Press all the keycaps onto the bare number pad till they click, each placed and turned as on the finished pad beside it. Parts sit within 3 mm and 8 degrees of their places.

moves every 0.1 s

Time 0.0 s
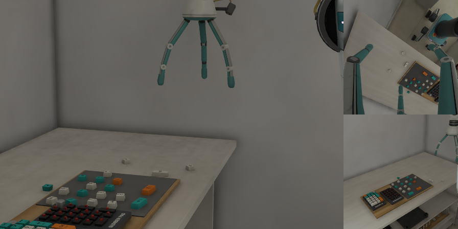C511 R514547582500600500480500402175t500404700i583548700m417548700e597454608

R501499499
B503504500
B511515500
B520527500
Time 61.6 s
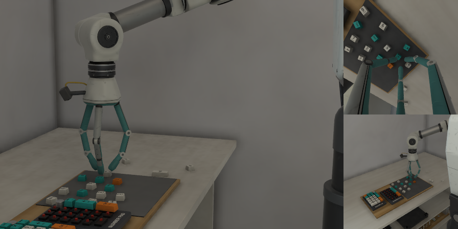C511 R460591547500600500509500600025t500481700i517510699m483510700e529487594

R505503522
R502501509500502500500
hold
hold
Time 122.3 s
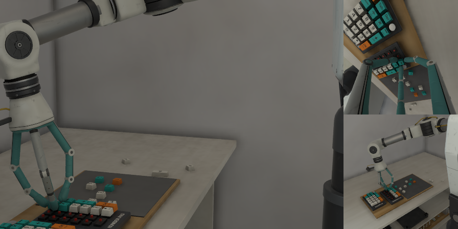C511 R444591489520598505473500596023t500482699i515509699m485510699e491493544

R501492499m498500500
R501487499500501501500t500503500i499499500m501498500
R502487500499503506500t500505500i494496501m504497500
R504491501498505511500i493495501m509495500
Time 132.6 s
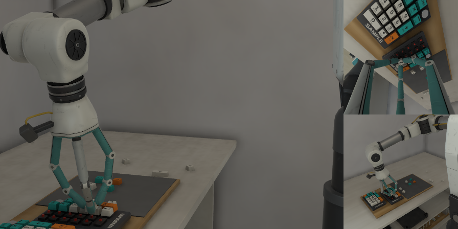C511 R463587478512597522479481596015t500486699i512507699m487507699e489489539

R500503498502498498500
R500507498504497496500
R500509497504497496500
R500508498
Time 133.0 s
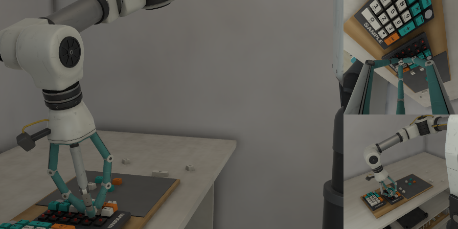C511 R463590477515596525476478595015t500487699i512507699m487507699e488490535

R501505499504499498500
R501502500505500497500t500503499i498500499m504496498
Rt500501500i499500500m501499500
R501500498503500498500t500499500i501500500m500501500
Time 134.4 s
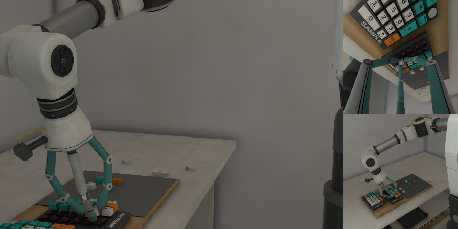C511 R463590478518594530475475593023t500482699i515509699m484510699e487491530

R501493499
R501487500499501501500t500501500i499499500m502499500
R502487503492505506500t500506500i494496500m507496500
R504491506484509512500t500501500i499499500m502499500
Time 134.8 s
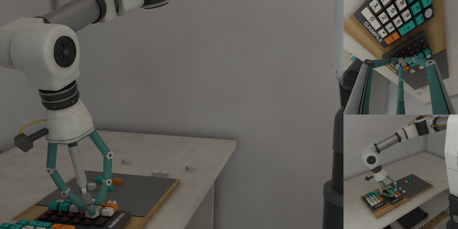C511 R463588478515595526478478595016t500486699i513507699m487507699e487489533

R505496509478513516500t500505499i493496498m507496498
R506497508476514517500t500503500i498499500m502499500
R505499505482511512500i497498501m503498501
R503500501489506507500t500503501i499499501m502499501
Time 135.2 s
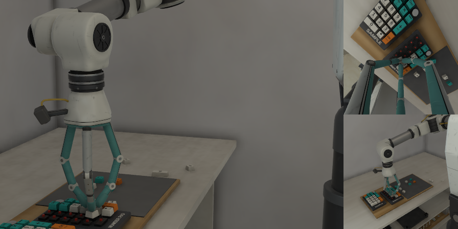C511 R463588479501600502493498600009t500489699i510505699m491506700e495489555

R502502499t500502500i497499499m503498499
R501503498t500508498i490494496m510494496
Rt500501499i498499499m502499499
R500501499500499500500t500505498i494496498m506496498
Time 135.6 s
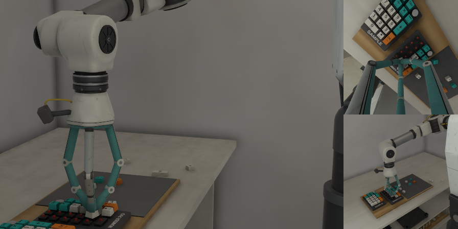C511 R463589478500600500494500600001t500492698i506503698m495503698e496490557

R500500499500494500500t500498501i502502502m497502502
R500500499500487500500t500501500i499500500m501499500
R501500499500482500500t500505498i493497497m507496497
R501500499501480500500t500499501i502501501m498501501
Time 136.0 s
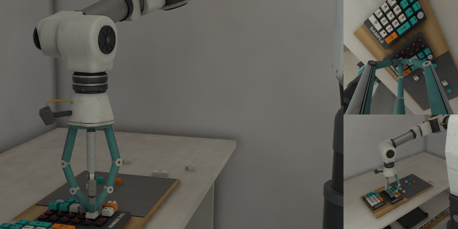C511 R463589478500600499481501598000t500494698i505503698m495502698e496490557

R501499499501479500500
R501499499501480500500
R501500500500485500500m498502501
R501499500
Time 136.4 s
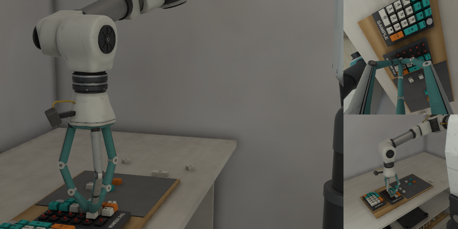C511 R463589479500600500462500592003t500492699i507504699m493503699e496489557

R501496500
R501493499t500496500i503502500m496503500
R501493499t500495500i504502500m496503500
R501494499i503502500m497502500
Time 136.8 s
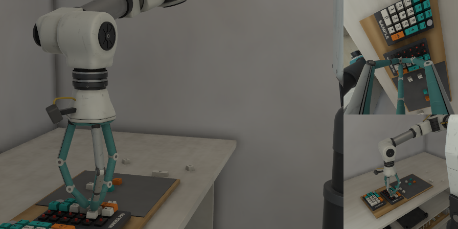C511 R463587479500600500460500592012t500487700i510506700m489507700e496489557

Rt500499500m499500500
Rt500498500i502501500m498501500
Rt500494500i505503500m495503500
hold
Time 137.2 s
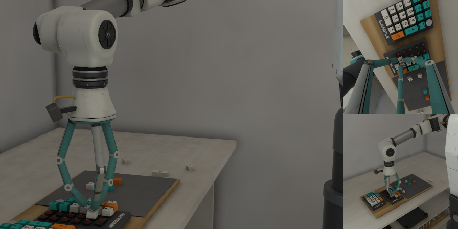C511 R463587479500600500460500592020t500483700i514508700m486508700e496488558

hold
hold
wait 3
R501499498500498500500t500505500i495497500m505497500
R501499498500496500500
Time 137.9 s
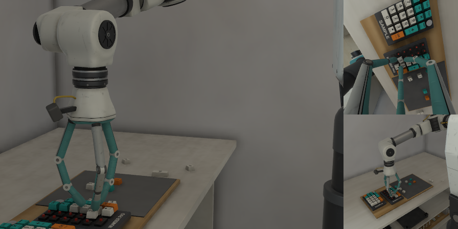C511 R463587479500600500459500591020t500483700i514508700m486508700e496488558

R501500498500494500500t500505500
R500501498501493500500t500505500i495497500m505497500
R500502499t500502500i499499500m501499500
R501503499t500505499i494496498m506496498
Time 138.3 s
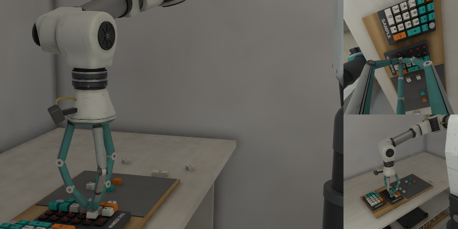C511 R463587478500600500454500589009t500488700i509505700m491506700e496488557

R501504499500499500500t500503500i499499500m502499500
R501504499t500505498i494497498m506497498
Rt500508497i489494496m510494496
R501501499500501500500t500499501i501501501m499501501
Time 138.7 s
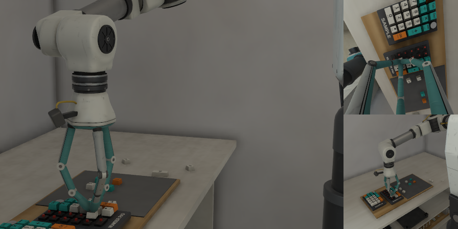C511 R463589478500600500453500588000t500494698i505502698m495503698e496489557

R501500499500505500500
R501500499500509500500t500498501
R501500499500512500500
R500500499500513500500t500499500m498501500
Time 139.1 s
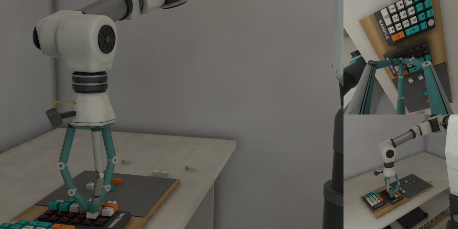C511 R463589478500600500462500592003t500491699i507504699m494504699e496489557

Ri502501500
R501499499500506500500
R501496499
R501493499t500497500i504502501m495501501
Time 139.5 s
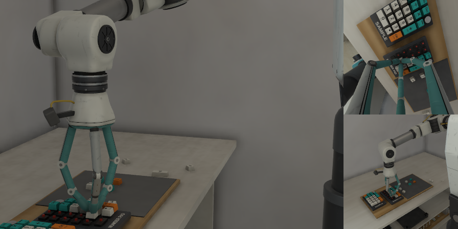C511 R463588478500600500468500595006t500491699i508505699m492505699e496490557

R501492499t500496500i503502500m496502500
R501494499
Rm500501500
Rt500497500i502501500m498501500
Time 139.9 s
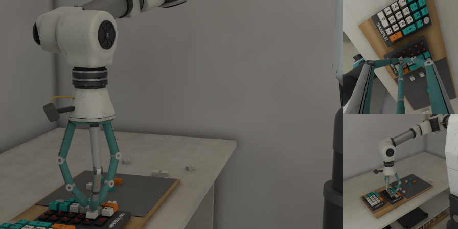C511 R463587478500600500468500595013t500487699i511507699m489507699e496489557

Rt500494500i505503500m495503500
hold
hold
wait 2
Rt500503500i498499500m502499500
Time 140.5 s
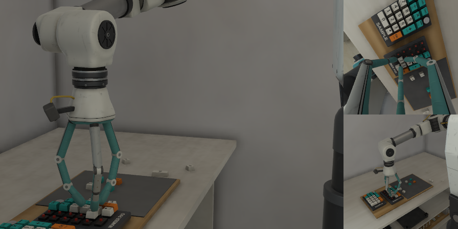C511 R463587478500600500468500595025t500481700i516509699m484510699e496489557

Rt500505500i496498500m504498500
R500500499501499500500t500505500
R500501499t500505500i496498500m504498500
R500502499t500505500i496498500m504498500
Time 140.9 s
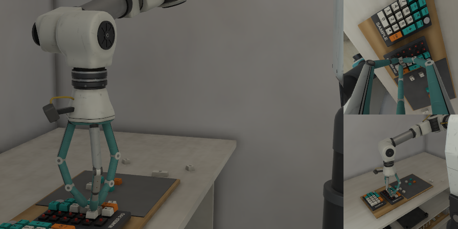C511 R463587478500600500467500595013t500488700i512507699m488507699e496489557

R501503500t500505500i496497500m504497500
R501506500t500505500i496497500m504497500
R501509499t500505500i496497500m504497500
R501513499t500505500i496498500m504498500
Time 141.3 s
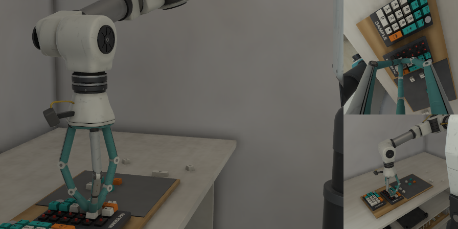C511 R463589478500600500467500594002t500494699i508505700m493504699e496490557

R501516499t500504500i499500500m504498500
R500516500i500499499
hold
hold
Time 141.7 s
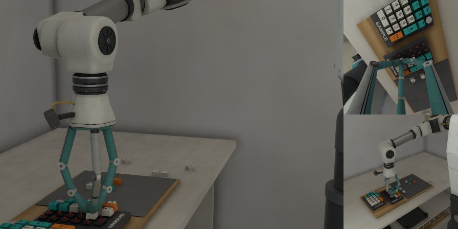C511 R464589478500600500467500594002t500496699i508506700m494506699e496490556

R500515501i500499500
hold
hold
R500503501
R500492504t500499501m499499501
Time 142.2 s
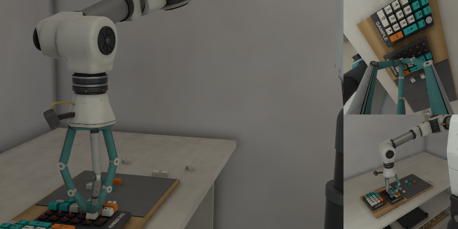C511 R464589478500600500467500594002t500496699i509505700m494505699e496490556

R497490519500502500500t500495501i501500500m497500501
R495491537500504500500t500490500i505503500m493503500
R493493555500506501500t500487500i508504500m491505500
R491497566500507500500t500490500i507504500m492504500
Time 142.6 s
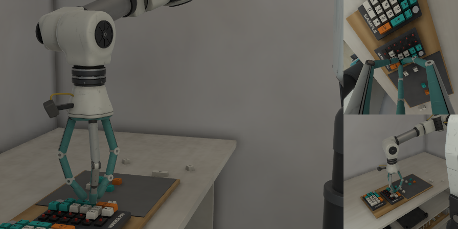C511 R461587490500600500471500596019t500484700i514508700m486508700e500488564

R489498572500507500500e531492544
R489500574500508500500t500498500e532491542
R489506575501508500500
R490512573501507500500
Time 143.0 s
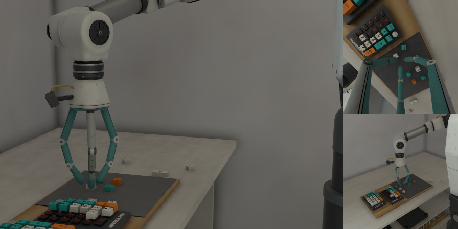C511 R457588514500600500480500598026t500481700i517510700m483510700e509486578

R490514565501506500500
R492513552500505500500
R495508533
hold
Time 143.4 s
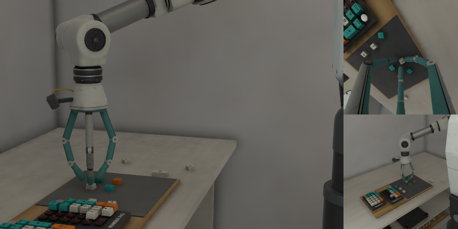C511 R455592530500600500485500599026t500481700i517510700m483510700e517487584

hold
hold
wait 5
R501503499
R502508498
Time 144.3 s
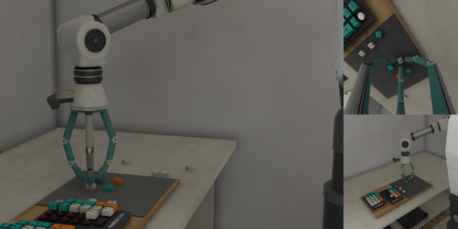C511 R455592531500600500485500599026t500481700i517510700m483510700e517487585

R502510498
R501507499500501501500
R500503499
hold
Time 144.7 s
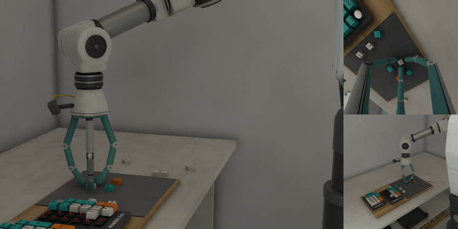C511 R455595531500600500486500599026t500481700i517510700m483510700e517488585

R501500499
Rt500504500i497498500m503498500
Rt500506500i495497500m505497500
Rt500506500
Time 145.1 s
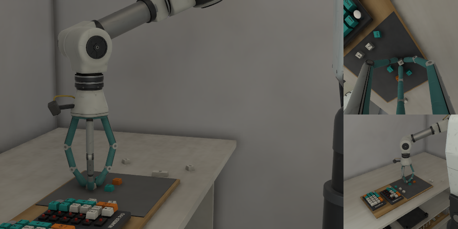C511 R455596531500600500486500599018t500485700i513508700m486508700e517489585

Rt500503499i497498499m503498499
Rt500506498i494496497m508495497
hold
Rt500506498i494497498
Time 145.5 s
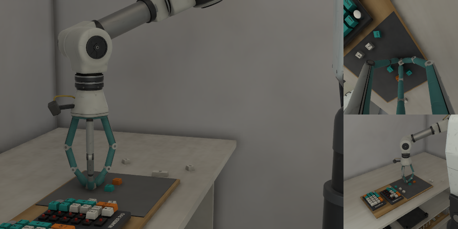C511 R455596531500600500486500599014t500487699i511506698m488508699e517489585

Rt500504498i497499499m505496498
Rt500504499
hold
Rm505495498
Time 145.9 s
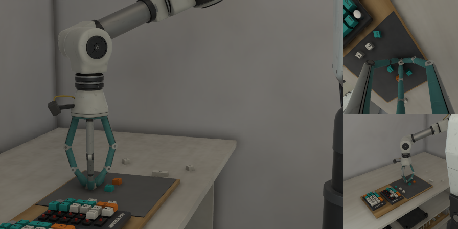C511 R455596531500600500486500599014t500487699i511507699m488508699e517489585

hold
hold
R501487499
R501477496501499500500
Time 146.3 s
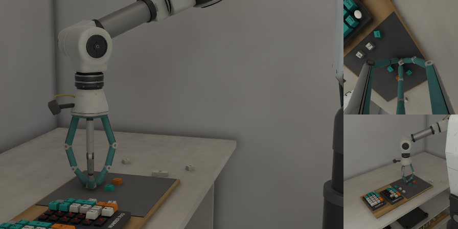C511 R455594531500600500486500599014t500486699i511507699m487507699e518488585

R501476481503499499500
R502483462506498498500
R503487442508497496500
R503487430510496495500
